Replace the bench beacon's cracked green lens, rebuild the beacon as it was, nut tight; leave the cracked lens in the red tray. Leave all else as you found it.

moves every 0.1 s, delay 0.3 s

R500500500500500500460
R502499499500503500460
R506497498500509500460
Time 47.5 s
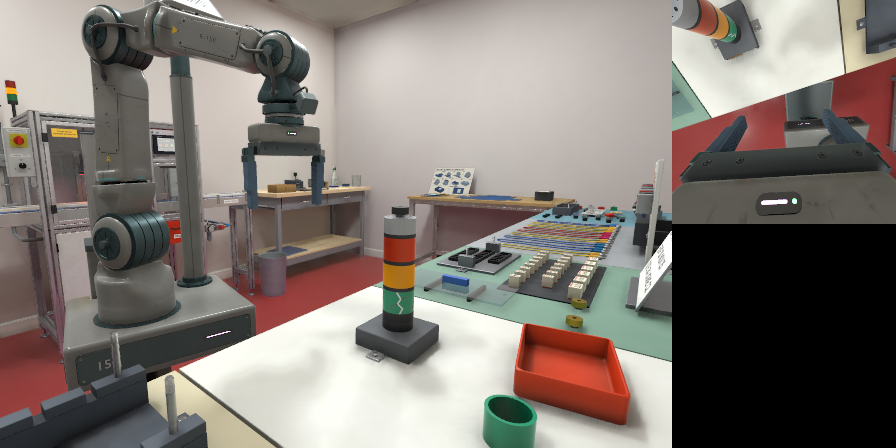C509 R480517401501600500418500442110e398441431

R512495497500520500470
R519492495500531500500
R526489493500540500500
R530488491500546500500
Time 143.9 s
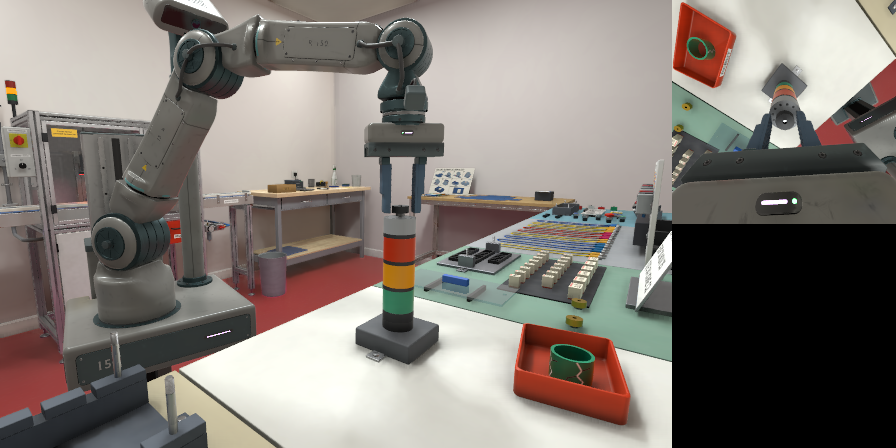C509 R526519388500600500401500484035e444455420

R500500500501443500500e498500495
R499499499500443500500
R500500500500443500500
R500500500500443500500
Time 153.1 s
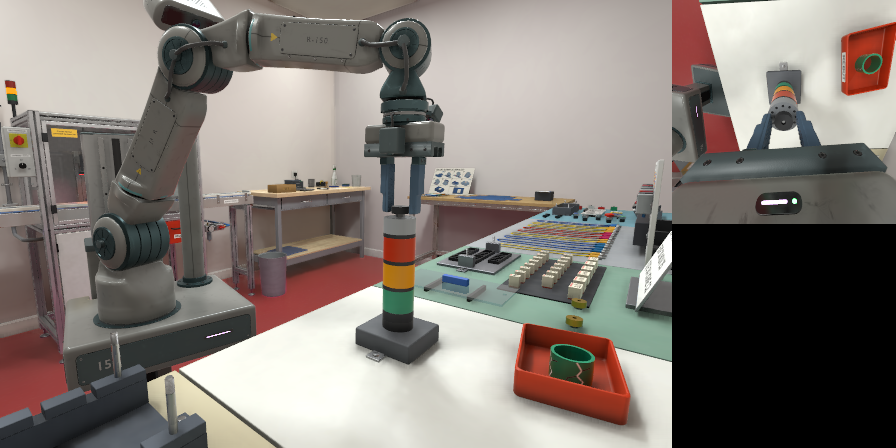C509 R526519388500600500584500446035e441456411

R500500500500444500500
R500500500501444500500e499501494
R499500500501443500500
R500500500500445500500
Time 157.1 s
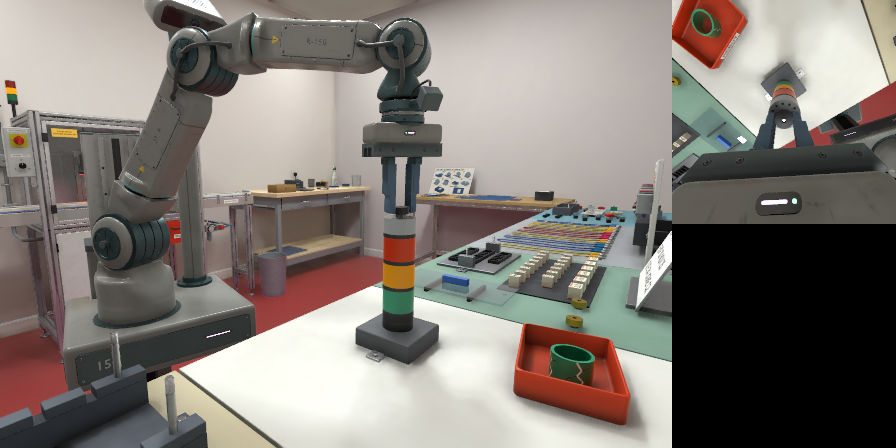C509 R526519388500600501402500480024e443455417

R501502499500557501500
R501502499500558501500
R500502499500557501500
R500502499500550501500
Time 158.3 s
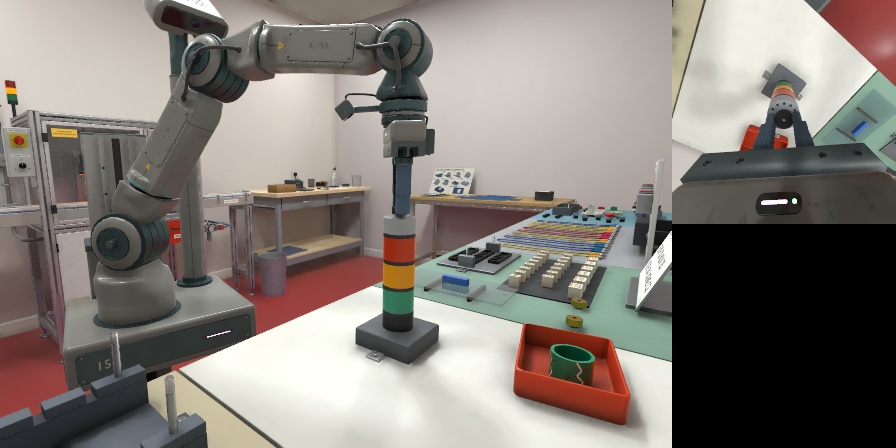C509 R526519388501600500504500600024e446456425

R500502499500520501500e506503508
R500503499500517501500e512507518
R500502499500511501500e512508519
R500502500500505501500
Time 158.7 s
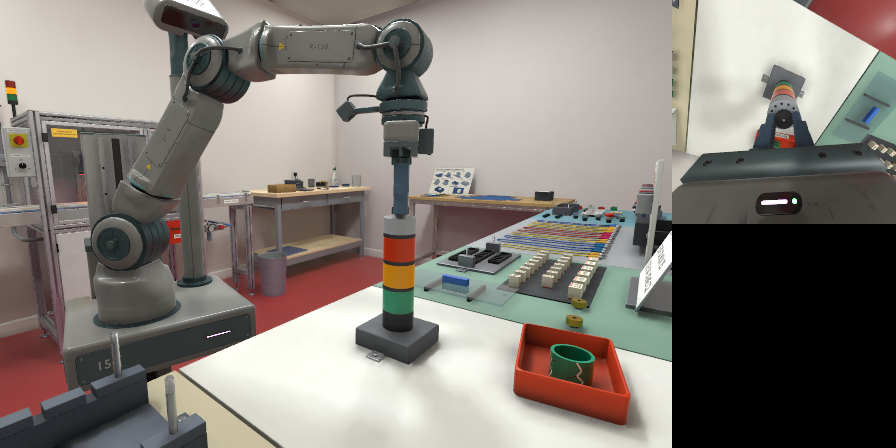C509 R526519388501600500526500597024e446456426

hold
hold
R500502499500488501511
R500502499500475500500
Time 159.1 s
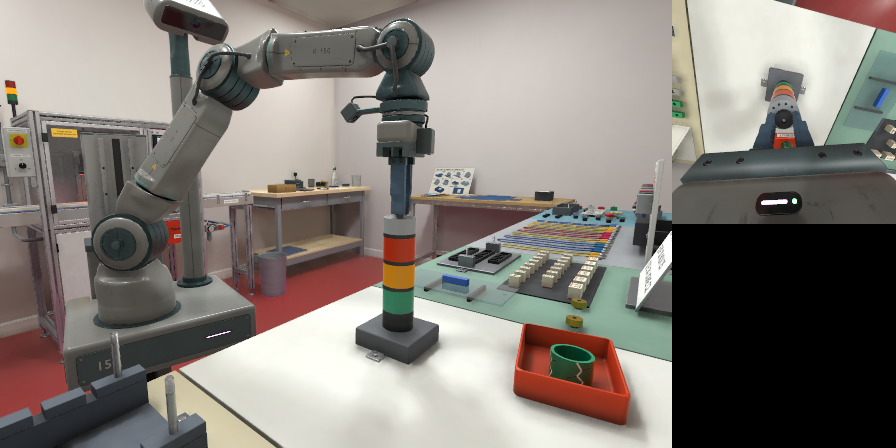C509 R526519388500600500542500591024e449458431

R500502499500460500500
R500500500500451500500
R500500500500446500500
R500500500501445500500
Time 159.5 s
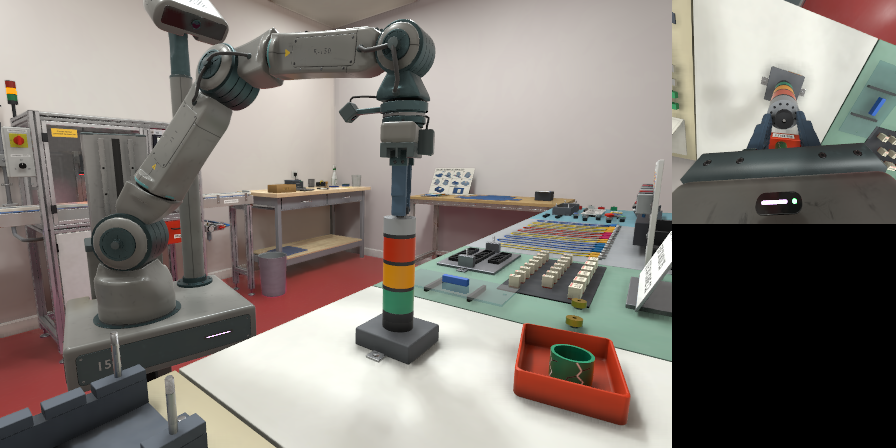C509 R526519388500600500527500596035e449458431

R499499500501445500500
R499499500500445499500
R500500500500445499500
R500500500500445500500
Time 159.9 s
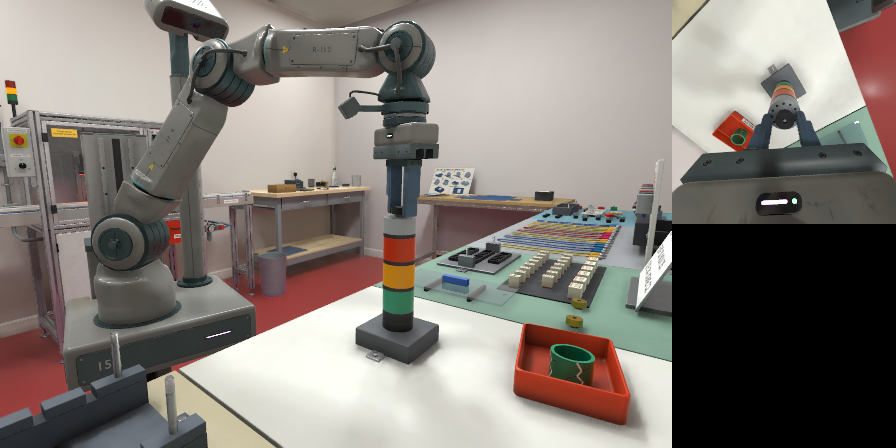C509 R526519388500600500456500590035e447457427

R500500500500446500500
R500500500501446500500
R499499500501445500500
R500499499501445499500
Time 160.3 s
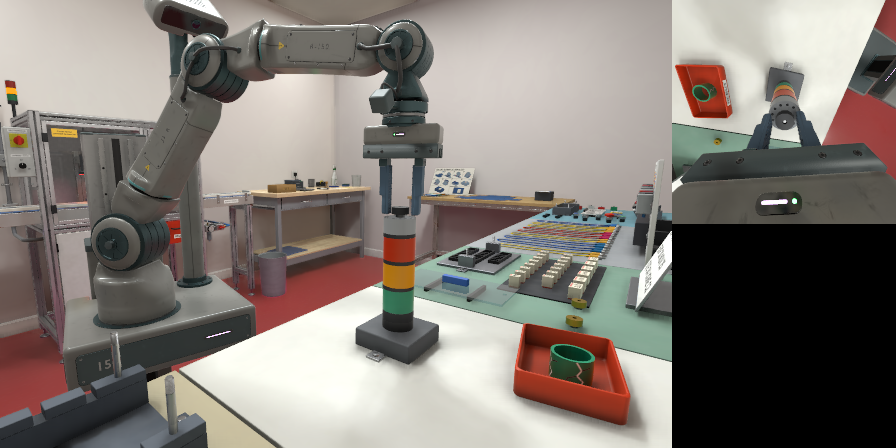C509 R526519388500600500405500532035e445456423

R500500500500445499500
R499500500500445500500
R500500500500445500500
R500500500500447500500
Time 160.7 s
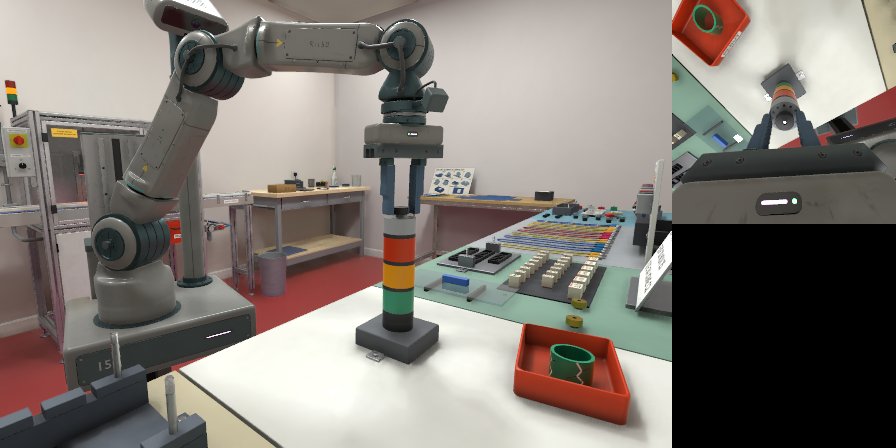C509 R526519388500600500410500457035e444456420

R500500500500456500500
R500500500500467500500e500499499
R500500500501482500500
R500500500500493500500
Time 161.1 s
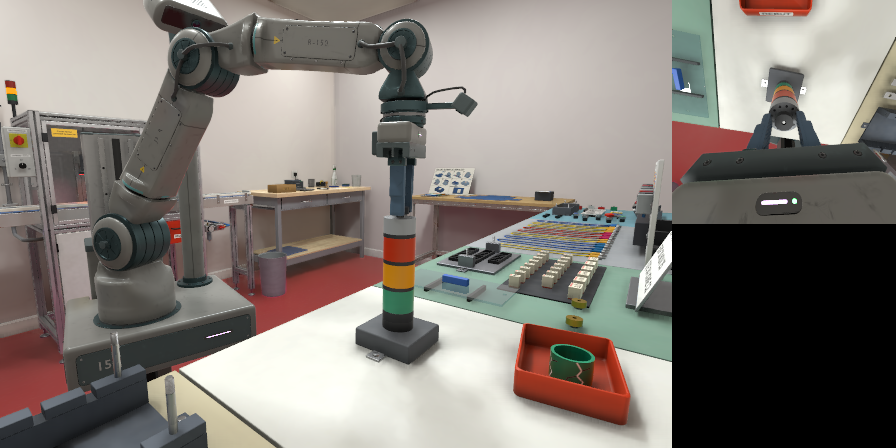C509 R526519388500600500466500406035e443456417

hold
R500500500
R499500501500502500465
R499500500500512500500
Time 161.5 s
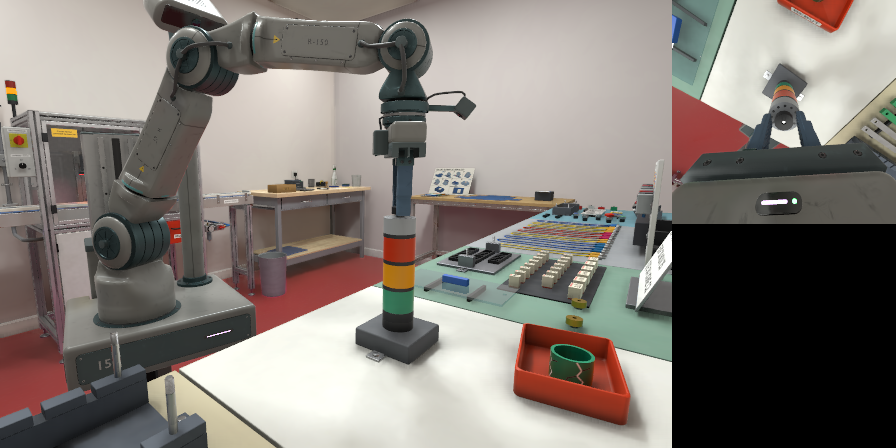C509 R526519388500600500496500400035e443455416

R500499500500524500500
R500500500500537500500
R500500500500547500500
R500500500500553500500
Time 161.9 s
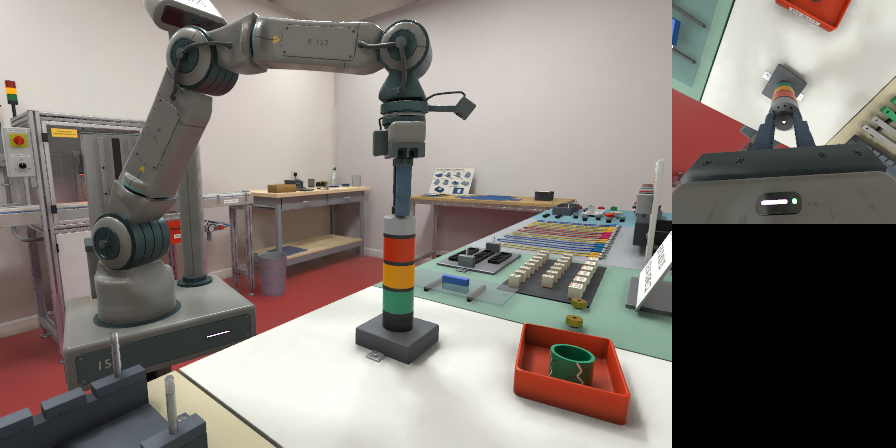C509 R526519388500600500490500400026e443455416

R500500500500554500500
R500500500500554500500
R500500500500553501500
R500500501500554501500
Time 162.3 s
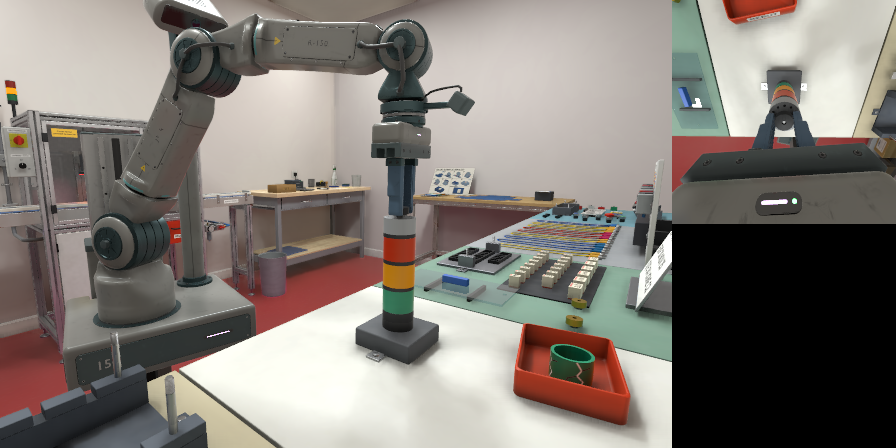C509 R526519388500600500434500425026e443455419

R501500500500553500500
R501500500500546500500
R501500500500534500500
R501500501500519500500
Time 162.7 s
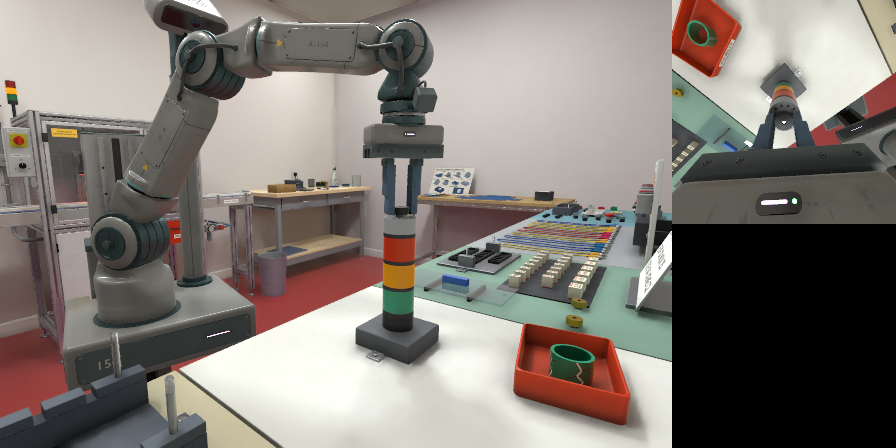C509 R526519388500600500401500489026e445456421

R501500501500508500500
hold
R501500500
R501500500500501500500
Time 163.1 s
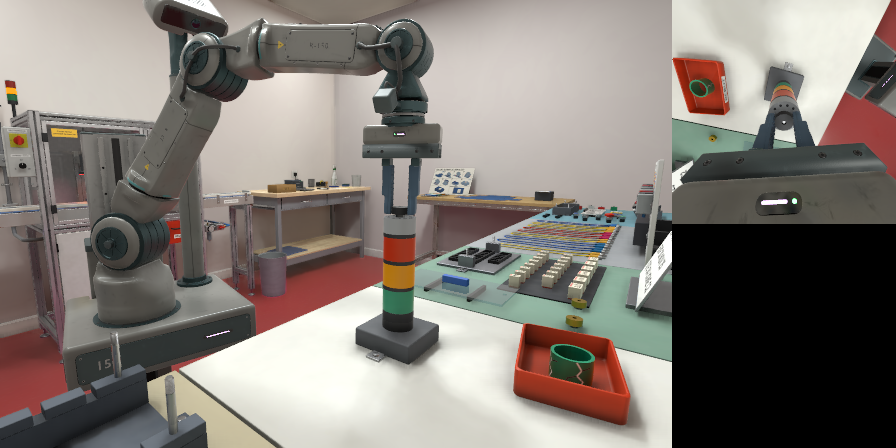C509 R526519388500600500407500538024e445456423

R501500500500510500500
R501500500500521500500
R501500500499528500500
R501501499499528500500
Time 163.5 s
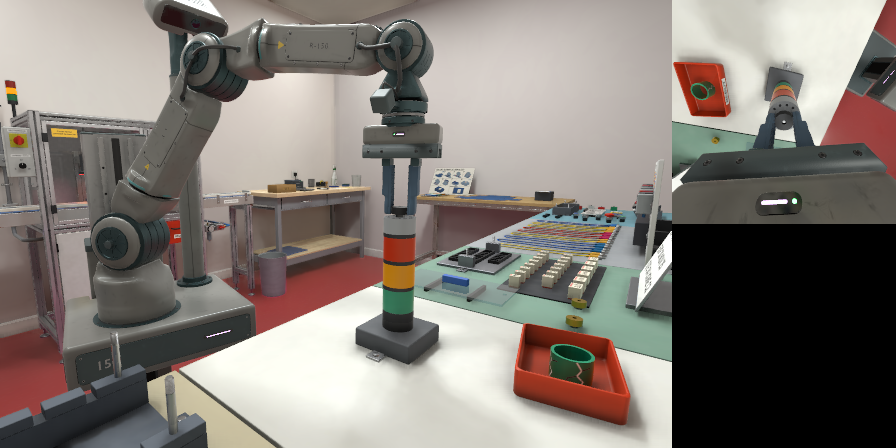C509 R526519388500600500408500540024e445456423

R501501499500519500500
hold
hold
hold
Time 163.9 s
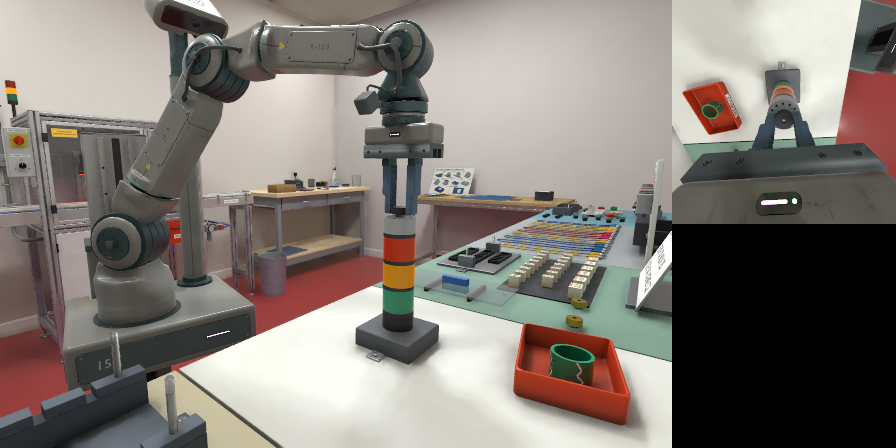C509 R526519388500600500425500566026e446456425

R501500499500501500525
hold
hold
R499500500
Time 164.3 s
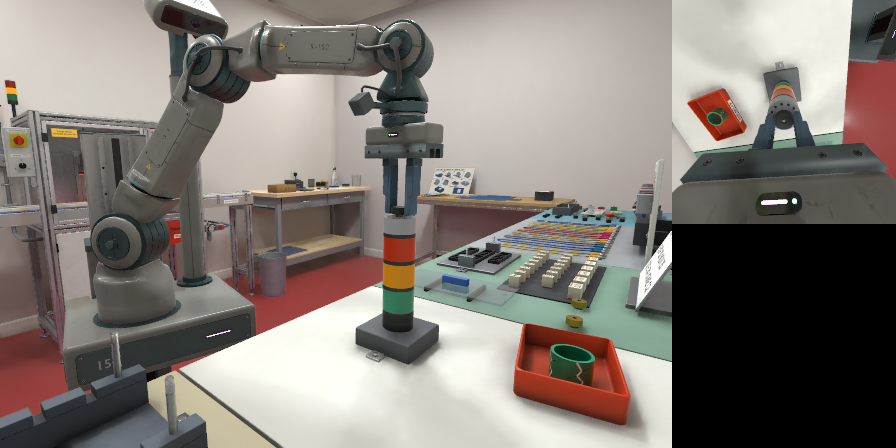C509 R526519388500600500430500571026e446456425

R499497500
R500491500
R498485501500498500500
R493482503500494500500
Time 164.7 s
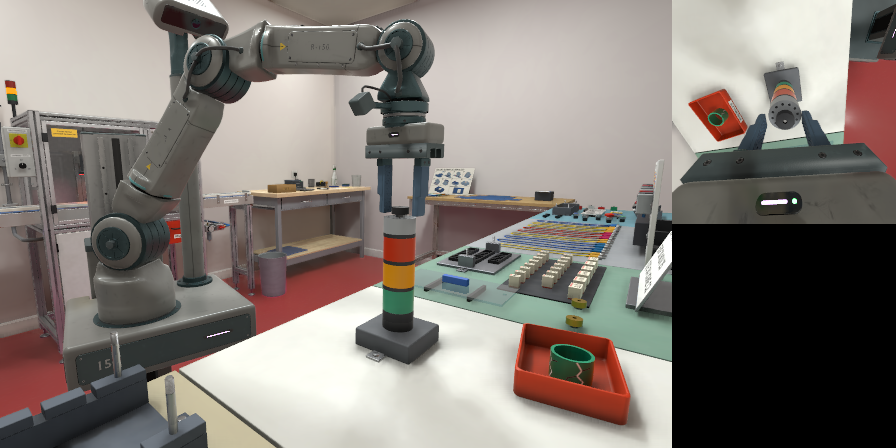C509 R526519388500600500430500572051e446456425

R484481507500490500500
R471482512500486500500
R463486516500485500500
R460492516500487500500
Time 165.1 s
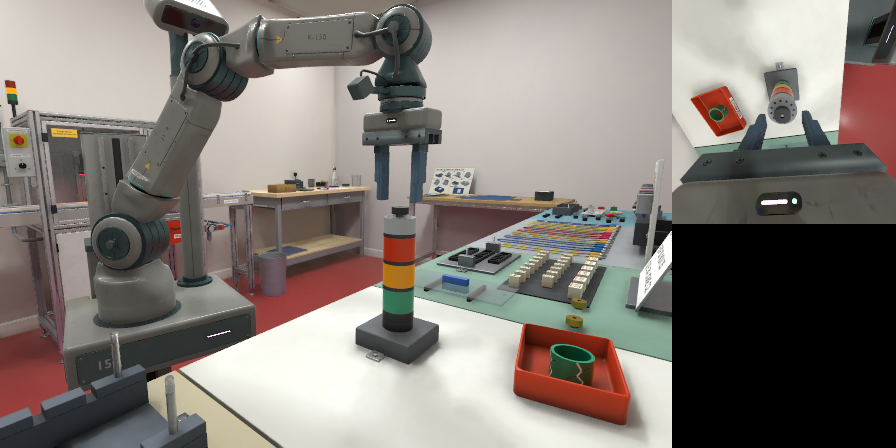C509 R525513389500600500427500568051e445455425

R467497513500490500500
R477498509500494500500
R488499505500497500500
R495500502
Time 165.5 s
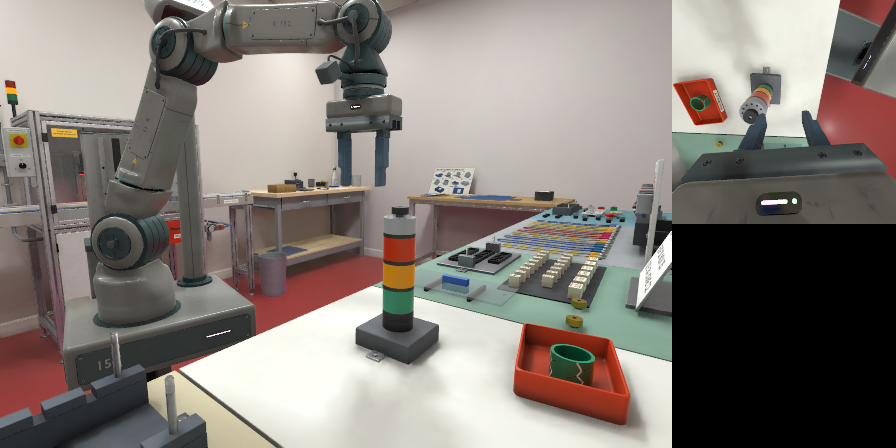C509 R510508395500600500415500553051e430448428

R499500500
hold
hold
hold
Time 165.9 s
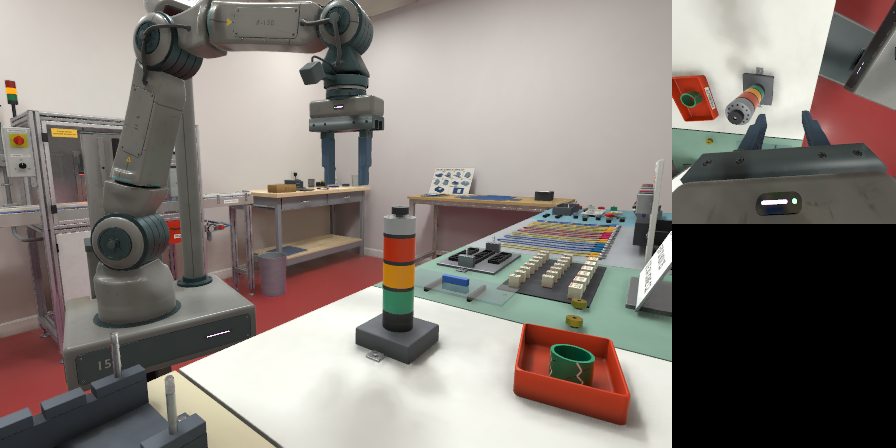C509 R505508397501600500413501549051e423445429

hold
hold
hold
hold
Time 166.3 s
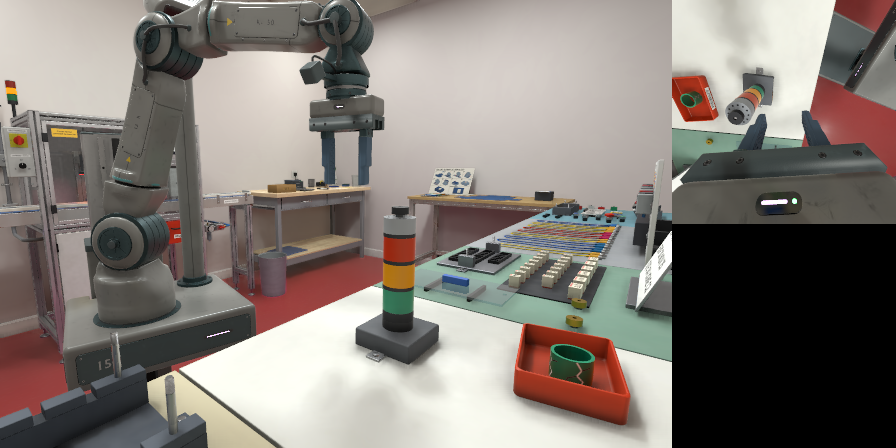C509 R505508397500600500413500549051e423445429

hold
hold
hold
hold
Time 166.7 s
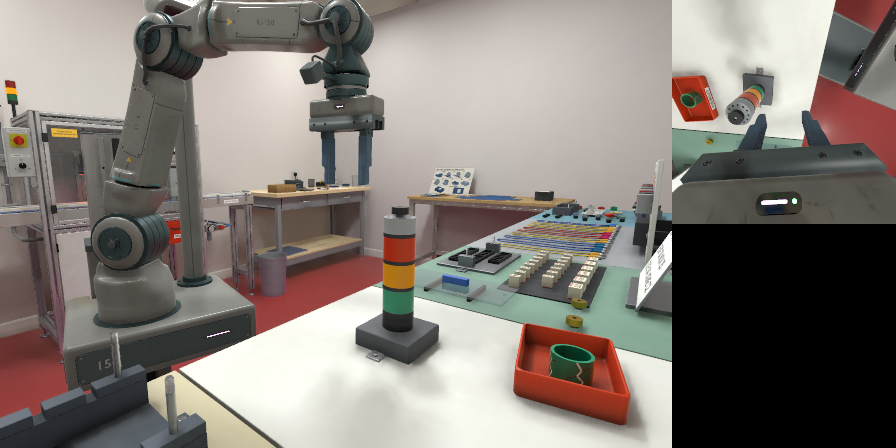C509 R505508397500600500413500549051e423445429

done
